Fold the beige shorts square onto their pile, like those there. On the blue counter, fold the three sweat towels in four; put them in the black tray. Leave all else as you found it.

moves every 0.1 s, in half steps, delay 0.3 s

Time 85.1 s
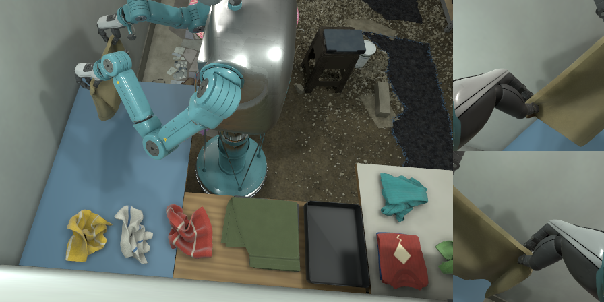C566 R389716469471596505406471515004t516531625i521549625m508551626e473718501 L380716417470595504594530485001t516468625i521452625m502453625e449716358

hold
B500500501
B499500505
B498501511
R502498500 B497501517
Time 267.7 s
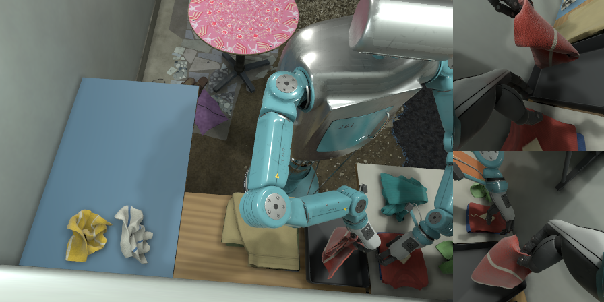C566 R610739281505600494561492421002t516529624i521545624m503546625e525664292 L646770276494600495574508566048t515485625i521422626m504422626e697707356

hold
hold
hold
hold
hold
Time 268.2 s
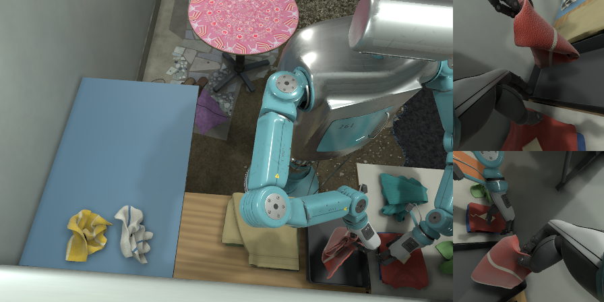C566 R610739281505600494561492421002t516529624i521545624m503546625e525664292 L646770276494600495574508566048t515485625i521422626m504422626e697707356

hold
hold
hold
hold
hold
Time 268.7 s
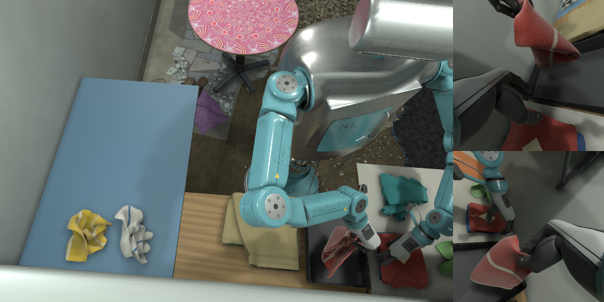C566 R610739281505600494561492421002t516529624i521545624m503546625e525664292 L646770276494600495574508566048t515485625i521422626m504422626e697707356

R503504503502506500500
R506510509502514502500
R512518516502522502500
R516522517502528502500
R516524517504532501500
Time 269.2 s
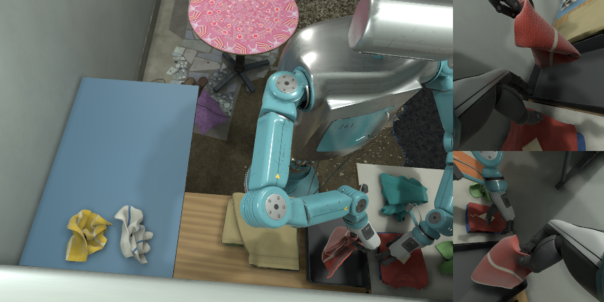C566 R610740282505600494558493419002t516529624i521545624m503546625e527666292 L646770276494600495574508566048t515485625i521422626m504422626e697707356

R514524517505532503500e549526500
R512524518505532503500e549524502
R511522514503532503500e546526504
R509522512502532502500e541528508
R506524511504532501500e537528509
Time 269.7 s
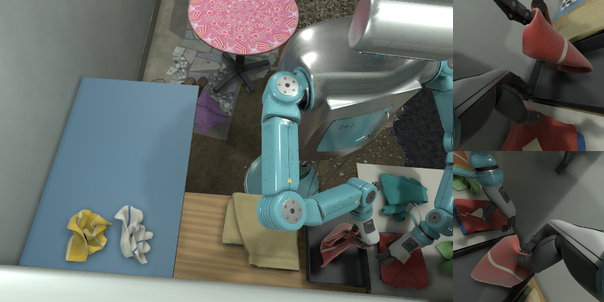C566 R614746287502600497533497406002t516529624i521544624m503546625e538673291 L646770276494600495574508566048t515485625i521422626m504422626e697707356

R504528509504530501500
R502532510504526501500
R502538510504520501500
R500544508504518501500
R499546504504514499500
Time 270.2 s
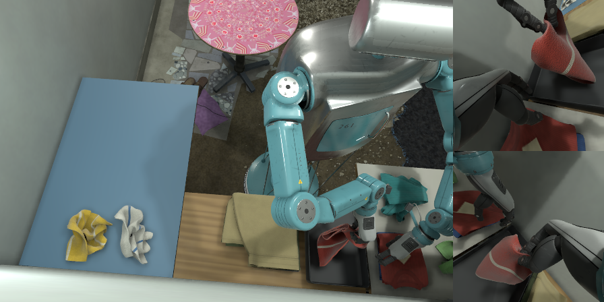C566 R615754290500600501505501400001t515529624i521544624m503546625e547681294 L646770276494600495574508566048t515485625i521422626m504422626e697707356

R498546498504512499500
R495542487504508499500e504514507
R491536477504502499500
R487530468
R484526465502500502500
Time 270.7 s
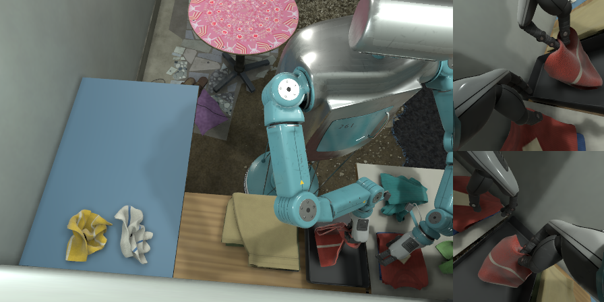C566 R615765290500600505494505400001t515529624i521544624m503546625e550689297 L647770276494600495574508566048t515485625i521422626m504422626e697707356

R487520470
R491514477502500500500
hold
hold
R500500500
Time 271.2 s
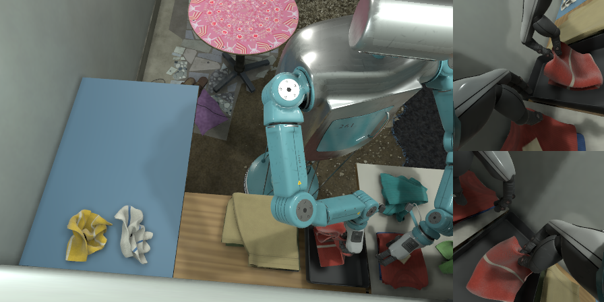C566 R612771282500600507494507400001t515529624i521544624m503546625e547690297 L647770276494600495574508566048t515485625i521422626m504422626e697707356

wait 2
R499504496
R496510491
R495518485
R494522481498498498500
R493524479
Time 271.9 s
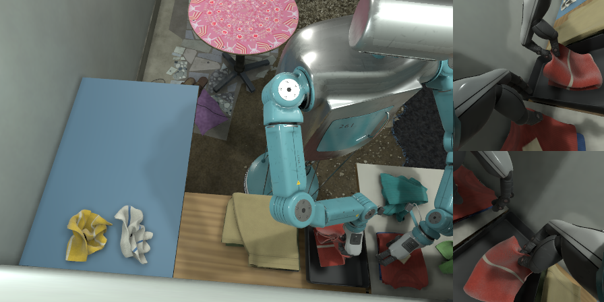C566 R611772281500600507494507400001t515529624i521544624m503546625e547690297 L646770276494600495574508566048t515485625i521422626m504422626e697707356

R491526479498498500500
R491526479498498500500
R494526481
R494526481498498498500e505508503
R494528483496498499500
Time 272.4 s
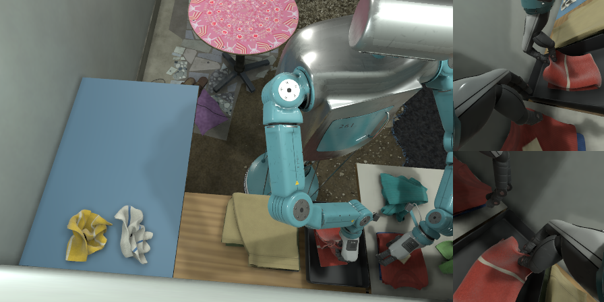C566 R610778276500600506496506400001t515529624i521544624m503546625e546693299 L646770276494600495574508566048t515485625i521422626m504422626e697707356

R494526481496498501500
R494528481498498500500
R494528481498498500500
R494528483498498500500
R495528485496496499500
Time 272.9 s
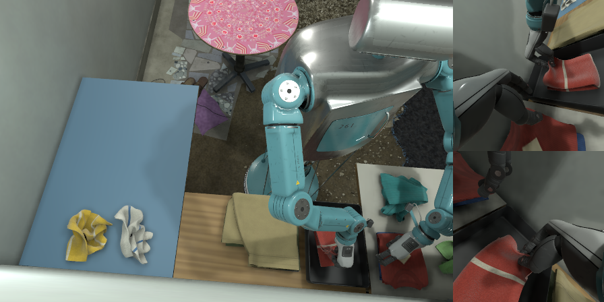C566 R608785271500600503498503400001t515529624i521544624m503546625e548696300 L646770276494600495574508566048t515485625i521422626m504422626e697707356

R495528485
R496524489498498500500
R498516490
R499508494
hold
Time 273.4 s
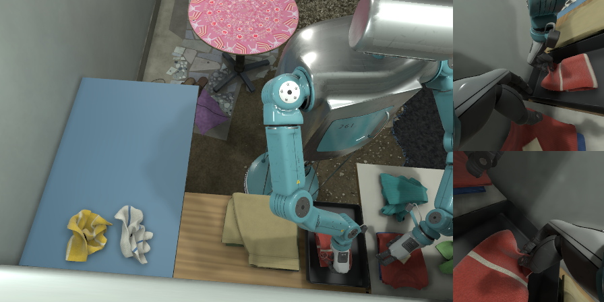C566 R607792267500600501500501400001t515529624i521544624m503546625e549700303 L647770276494600495574508566048t515485625i521422626m504422626e697707356

hold
R500498500t503529489m502491494
R500496500t502521494i499494497m501499498
R500494498t501504499i501515503m500518502
R500494498t500491501i501528502m500528502
R500494498t500487501i500527501m501522501
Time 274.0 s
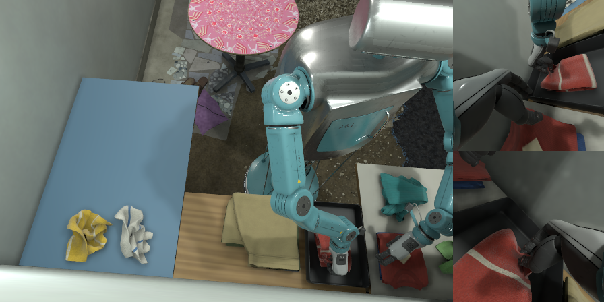C566 R606793266500600501500501400002t515529624i521545624m504547625e550700303 L646770276494600495574508566048t515485625i521422626m504422626e697707356

R500494500i500519499m501513498
R500492500t500495500i500508499e501490494
R500492498i500502500m500502499
R502494498
R500496500i500499500
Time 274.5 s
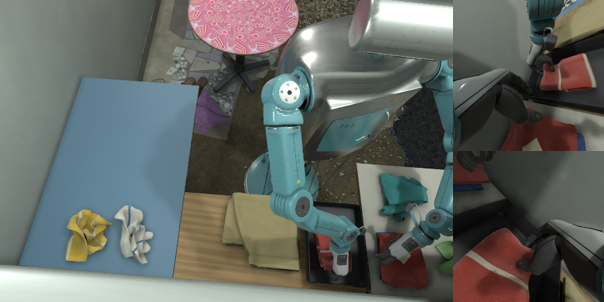C566 R606792266500600501500501400040t515519625i521575625m504573625e549699302 L646770276494600495574508566048t515485625i521422626m504422626e697707356

R500496500
hold
hold
hold
hold
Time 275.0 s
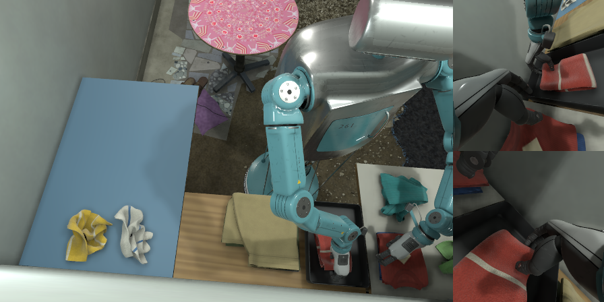C566 R606790265500600501500501400040t515519624i521574625m504574625e549698302 L646770276494600495574508566048t515485625i521422626m504422626e697707356

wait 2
R500490500498500498500
R500476502494500499500
R498462502492500500500
R499454504492498500500
R499452513492500500500
R497456523494500501500e487476486
R494460530494500501500
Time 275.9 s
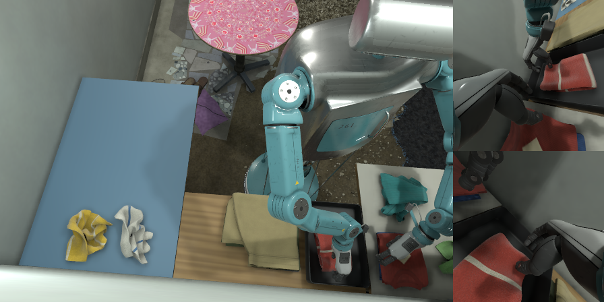C566 R606783266501600496501496400040t515519624i521574625m504574625e546695299 L646770276494600495574508566048t515485625i521422626m504422626e697707356

R495462534494500499500
R494468540494500499500
R495472544492500500500
R496478546492498502500e500498500
R496482548492498502500e504500499
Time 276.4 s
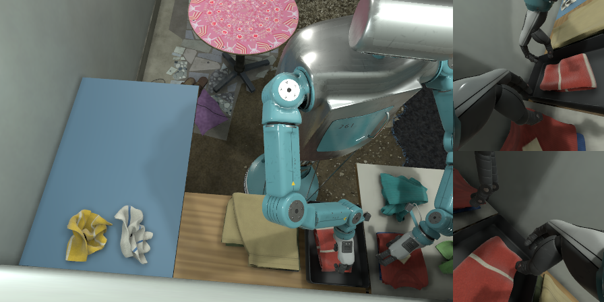C566 R605773273501599489501489401040t515519624i521574625m504574625e541691297 L646770276493600495574508566048t515485625i521422626m504422626e697707356

R496486550e505506503
R497488552494500499500e505510505
R497490552494500499500
R496492550494498501500
R497494542496498501500
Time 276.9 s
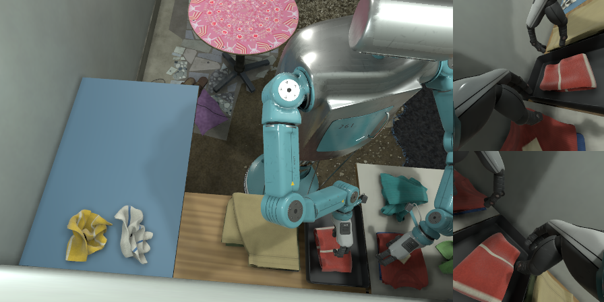C566 R604768286501598482502482402040t515519624i521574625m504574625e542692298 L647770276494600495574508566048t515485625i521422626m504422626e697707356

R496496529
R497498517498500500500
hold
hold
hold
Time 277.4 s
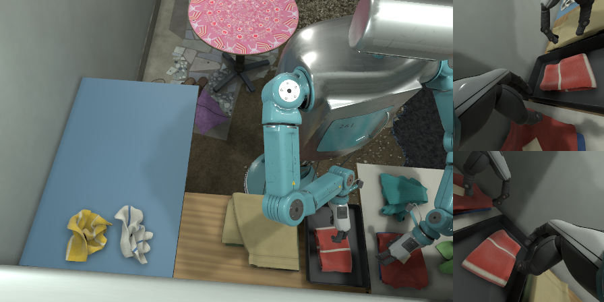C566 R603766295501598479503479402040t515519624i521574625m504574625e543695299 L646770276494600495574508566048t515485625i521422626m504422626e697707356

R502506500t500496500i500504500m500504500
R505514503
R507520505e513508505
R509524506500498500500e516510507
R511528506498498500500e516514509
R511528506e513518512
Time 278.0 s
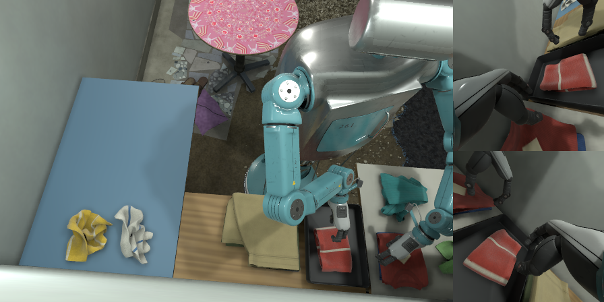C566 R604768296501598479503479402046t515516624i521577625m504578625e545696300 L646770276494600495574508566048t515485625i521422626m504422626e697707356

R509528506498498500500e503524516
R509528506e496532521
R509528506500498498500e493536524
R511526504500498498500e493534524
R509528504498496500500
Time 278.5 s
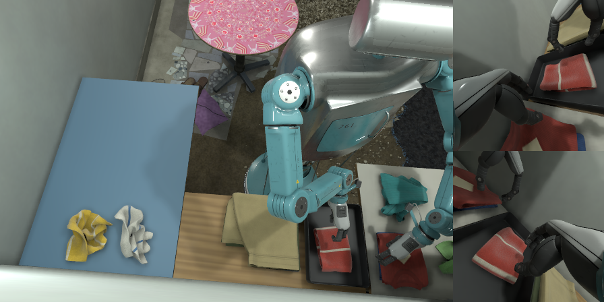C566 R607776297501597477505477403048t515515624i521578625m504578625e547702304 L647770276494600495574508566048t515485625i521422626m504422626e697707356

R509528506
R509528506498498498500e504522520
R509528504498498498500e497528525
R505528503498496500500
R505528503498496500500
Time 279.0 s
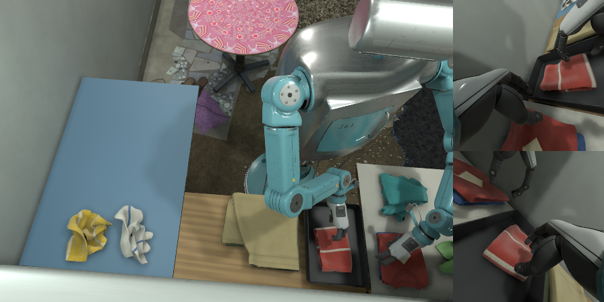C566 R609783298501597476507476403048t515515624i521578625m504578625e547709309 L646770276494600495574508566048t515485625i521422626m504422626e697707356

R504530501
R502530502
R500530500
R500528498
R499522496
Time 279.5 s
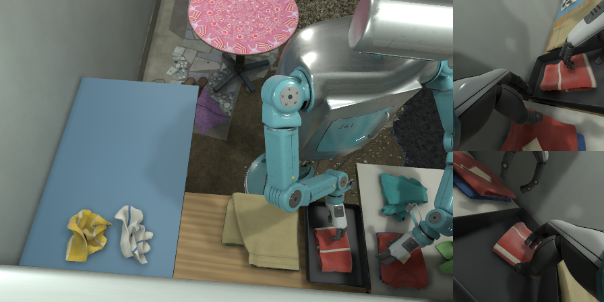C566 R611790299502597475509475404048t515515624i521578625m504578625e548713314 L647770276494600495574508566048t515485625i521422626m504422626e697707356

R499514494
R499508496
hold
hold
hold
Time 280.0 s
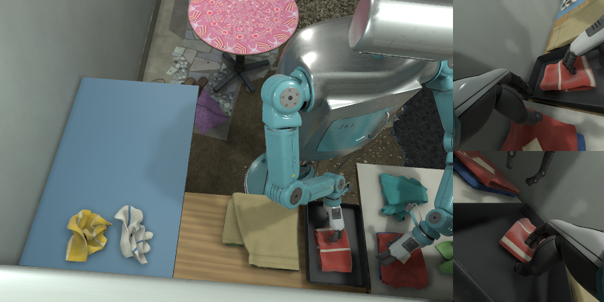C566 R610796298502597475509475404048t515515624i521578625m504578625e549715316 L647770276494600495574508566048t515485625i521422626m504422626e697707356

R500500502t500506500i500495500m500495500
R501502504
R501502506t500506500m500495500
R499502504t500505500i500495500m500495500
R499502504t500504500m500495500
R499502506t500504500i500495500m500495500
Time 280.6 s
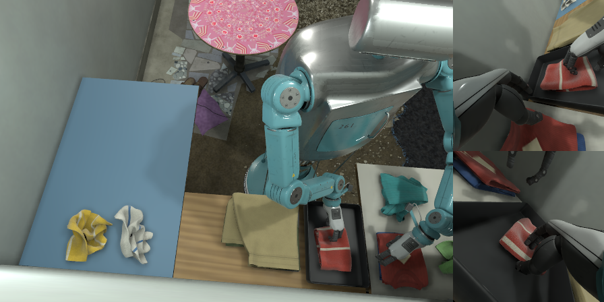C566 R610796299502597475509475404039t515521624i521574625m504574625e549716317 L646770276494600495574508566048t515485625i521422626m504422626e697707356

R499502506498498500500t500504500i500495500m500495500
R499502506t500504500i500495500m500495500
R499502504500500500500t500505500i500495500m500494500
R499504506t500505500i500494500m500494500
R499504506t500505500i500494500m500494500
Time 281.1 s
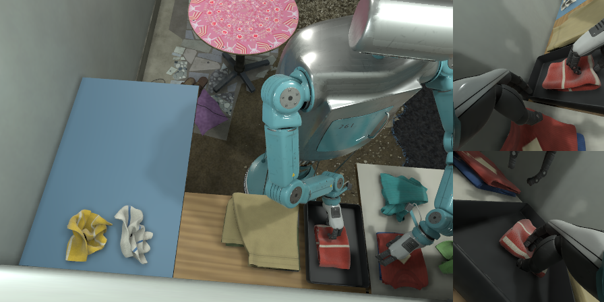C566 R610796300502596474509474404028t515526625i521569626m504568626e549716317 L646770276494600495574508566048t515485625i521422626m504422626e697707356

R499504506t500505500i500493500m500494500
R499504506t500505499i500492499m500493499
R499504506t500506500i500492499m500493499
R497506507t500506500i500491499m500493499e494508509
R497506507500500500500i500497499m500498499e490510512
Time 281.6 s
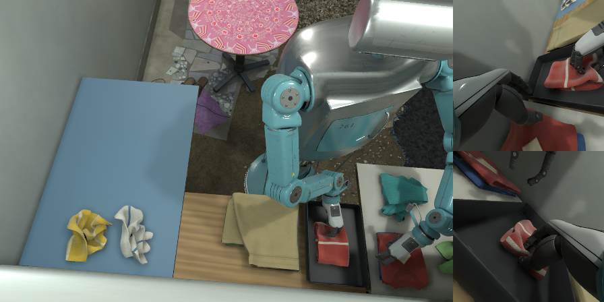C566 R610796301502596474509474404015t515531625i521562626m504562626e549717318 L646770276494600495574508566048t515485625i521422626m504422626e697707356

R497506507t501509498i499492498m500495498e492508510
R497508507t502521493i499484495m500490496
Rt504530487i498477491m500486494
Rt504531486i498476490m501485494
hold
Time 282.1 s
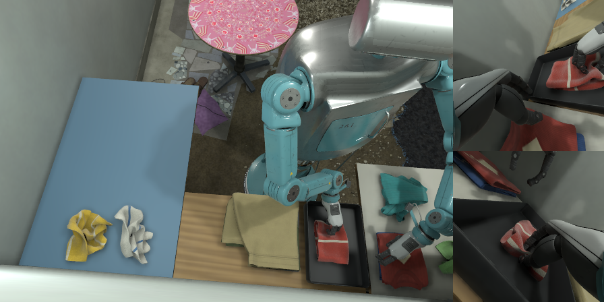C566 R610797302502596473509473404011t514534625i521559626m504560626e548718320 L646770276494600495574508566048t515485625i521422626m504422626e697707356

R498506502502500500500i501478490
hold
Rt503530486
hold
hold
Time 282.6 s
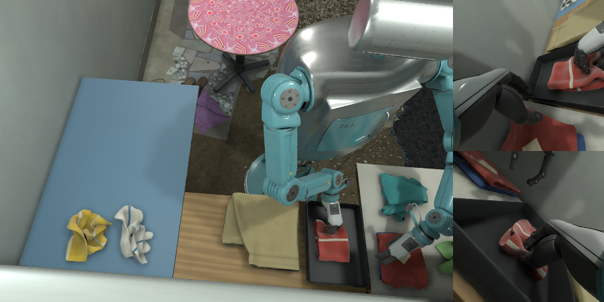C566 R610796302503596473509473404005t513537624i519557626m505557626e548718320 L646770276494600495574508566048t515485625i521422626m504422626e697707356

R501498496504500501500
R502488491508502500500
R503474485508504500500
R504462479509504502500
R504456472509504502500
R502456473508504500500e492474471
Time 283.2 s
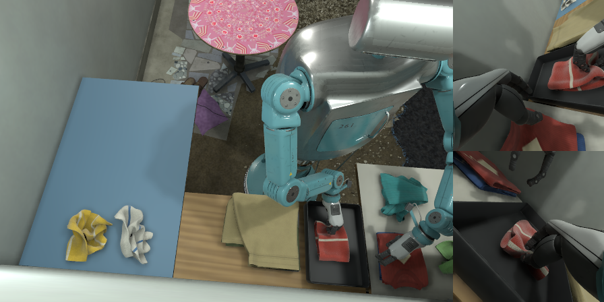C566 R610794301502597477508477403004t513537624i518556626m505557626e547717318 L646770276494600495574508566048t515485625i521422626m504422626e697707356

R502456473506506501500i501479491e494474473
R502458471506506501500e493476475
R502458473506504501500e491476477
R500458473506504499500e491476479
R501456475504504499500t505530486m500488494
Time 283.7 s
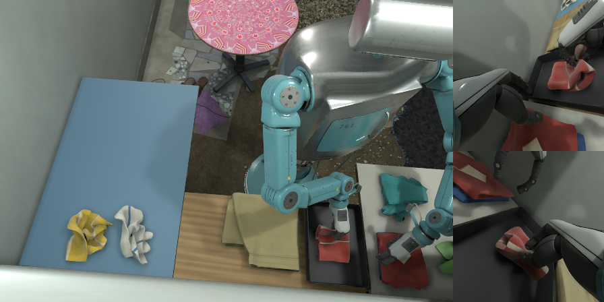C566 R611783295500599483504483401004t513537624i520556626m505556626e545710311 L646770276494600495574508566048t515485625i521422626m504422626e697707356

R502456479504504501500
R503454483506502501500
R502452489506504501500
R501450494506504501500m499489495
R502452500506504501500e501478484
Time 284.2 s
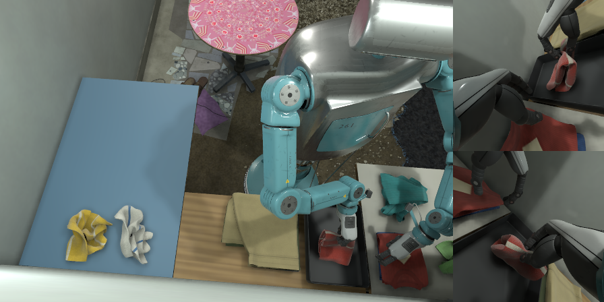C566 R611772289500599488501488401004t514537624i521555626m505556625e542705306 L647770276494600495574508566048t515485625i521422626m504422626e697707356

R502452502504504501500e503478483
R503452505504504501500i498479490m501489495e501482487
R502452510506504499500t505531486e502484489
R501454512506504499500
R501464512
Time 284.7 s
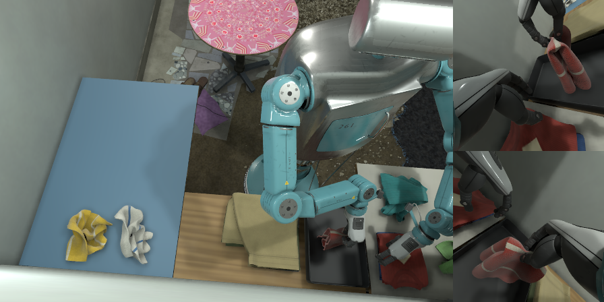C566 R612759289499600493497493400003t513537624i521555626m503555625e542700302 L646770276494600495574508566048t515485625i521422626m504422626e697707356

R502474510502502502500
R502486508
hold
hold
R500502500502500500500
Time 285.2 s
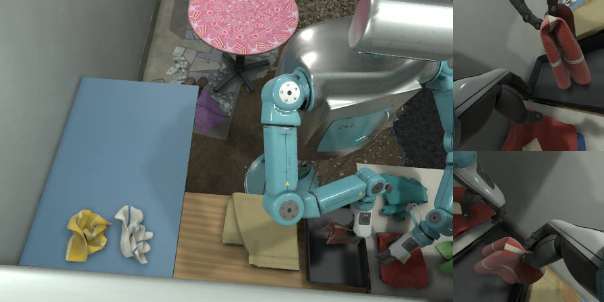C566 R612749292499600496495496400003t514536624i522554626m505555626e543697301 L647770276494600495574508566048t515485625i521422626m504422626e697707356

hold
hold
hold
hold
hold
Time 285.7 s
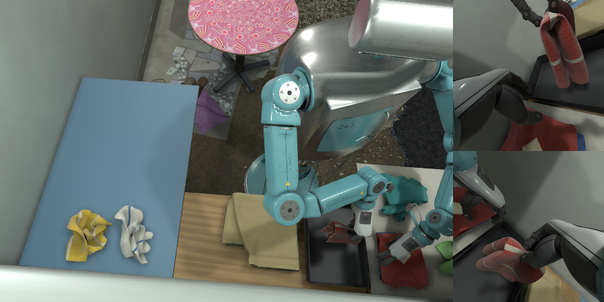C566 R612750292500600497494497400003t514536624i522554626m505555626e543697301 L647770276494600495574508566048t515485625i521422626m504422626e697707356

hold
hold
hold
hold
hold
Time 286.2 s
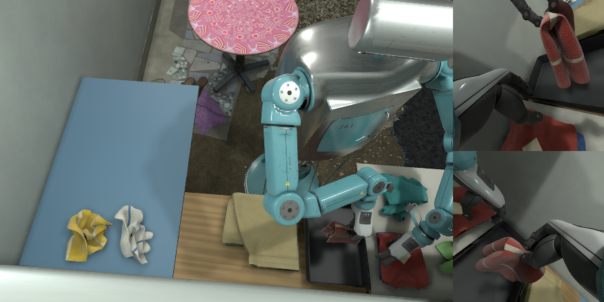C566 R612750292500600497494497400003t514536624i522554626m505555626e543697301 L646770276494600495574508566048t515485625i521422626m504422626e697707356

hold
hold
hold
hold
hold
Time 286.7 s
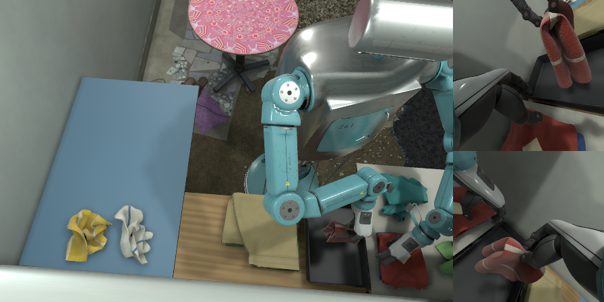C566 R612750292500600497494497400003t514536624i522554626m505555626e543697301 L646770276494600495574508566048t515485625i521422626m504422626e697707356

hold
hold
hold
hold
hold
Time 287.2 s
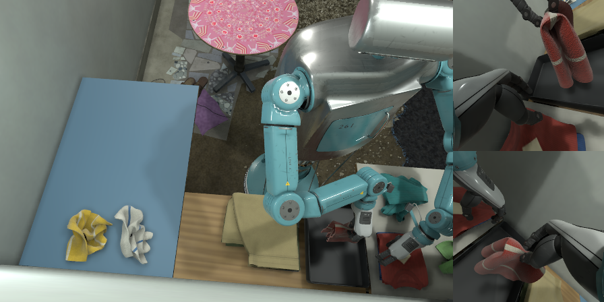C566 R612750292500600497494497400003t514536624i522554626m505555626e543697301 L646770276494600495574508566048t515485625i521422626m504422626e697707356

hold
hold
hold
hold
hold
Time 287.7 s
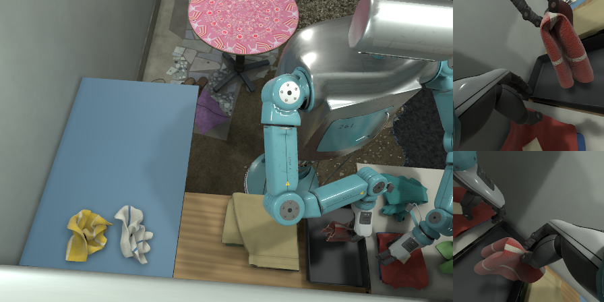C566 R612750292500600497494497400003t514536624i522554626m505555626e543697301 L646770276494600495574508566048t515485625i521422626m504422626e697707356

hold
hold
hold
hold
hold
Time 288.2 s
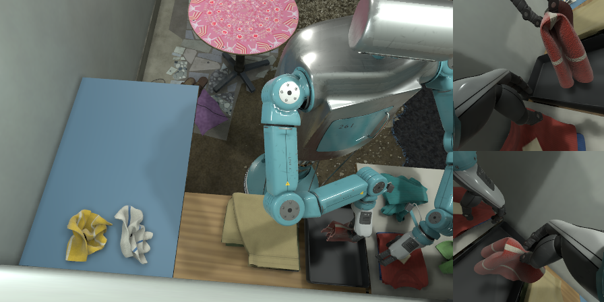C566 R612750292500600497494497400003t514536624i522554626m505555626e543697301 L646770276494600495574508566048t515485625i521422626m504422626e697707356

hold
hold
hold
hold
R502500508
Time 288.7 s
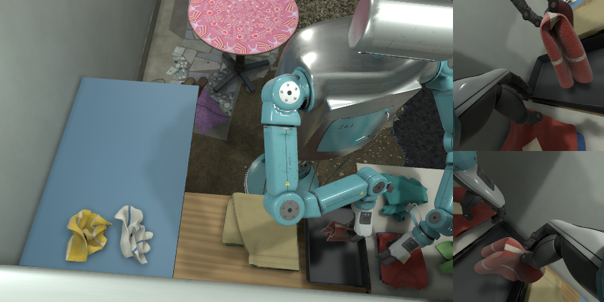C566 R612750292500600497494497400003t514536624i522554626m505555626e543697301 L646770276494600495574508566048t515485625i521422626m504422626e697707356

R506500519
R509502531502500500500
R510504539
R509508543504500499500
R509514541504502499500
R507526531504502499500e513514512
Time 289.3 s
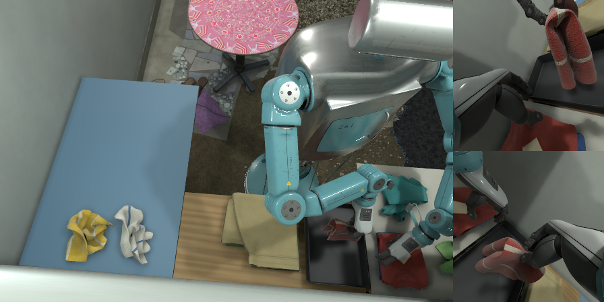C566 R614750298500600498494498400003t514536624i522554626m505555626e545700302 L647770276494600495574508566048t515485625i521422626m504422626e697707356

R504536520504500501500
R501542512506500501500
R499544504506500499500
R498540490506500499500
R499536478506500499500
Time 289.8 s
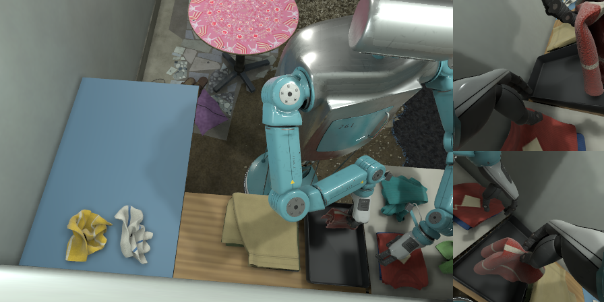C566 R615756305500600501494501400003t514536624i522554625m505555626e548704305 L647770276494600495574508566048t515485625i521422626m504422626e697707356

R500532469506500499500
R497530466
R497530466504500499500
R497530466e495494497
R499530465502500500500
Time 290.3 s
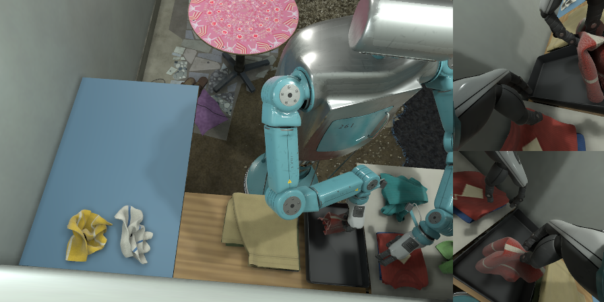C566 R615766301501600506493506400003t514536624i522554625m505555626e545706306 L646770276494600495574508566048t515485625i521422626m504422626e697707356

R498528464502500500500
R498526464
R496526464502500500500
R497528466
R499528465502500500500
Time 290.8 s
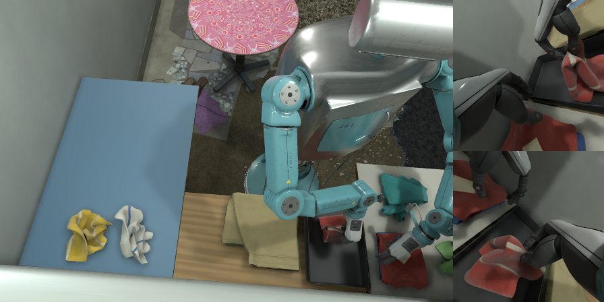C566 R614774291501600509493509401003t514536624i522554625m505555626e545705306 L647770276494600495574508566048t515485625i521422626m504422626e697707356

R499528465
R497530466502500500500
R497530466502500500500
R499528465502500500500
R499528465502500500500
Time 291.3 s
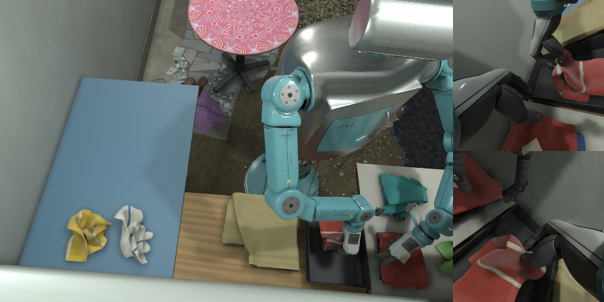C566 R614782281501599511493511401003t514536624i522554625m505555626e546706307 L646770276494600495574508566048t515485625i521422626m504422626e697707356

R498528464502498500500e516498499
R496528464e518498500
R499526465502500500500
R498524474
R498518482
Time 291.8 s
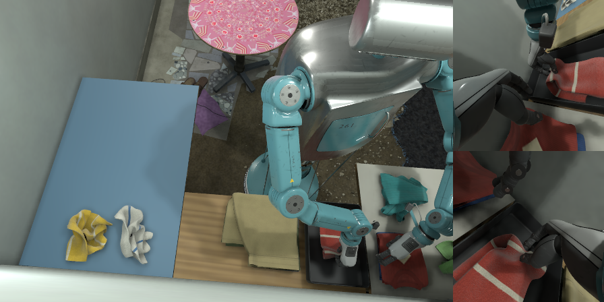C566 R613789273500599513494513401003t514537624i522554625m505555626e551706308 L646770276494600495574508566048t515485625i521422626m504422626e697707356

R498508490
hold
hold
hold
R501492506 L500500502
